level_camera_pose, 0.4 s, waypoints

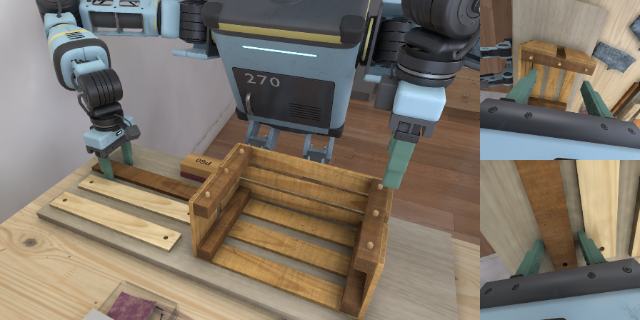R -283 506 670, 0 100 0, -41 0 -91, 58. L 217 275 390, -1 100 -1, -40 -1 -92, 75. Base. Camera 538, 1 58 82, 100 -2 0
R429626418500600500459500409058 L554569347499600499460499408075 B500500500

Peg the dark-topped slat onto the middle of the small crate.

R429627418500600501459501409034
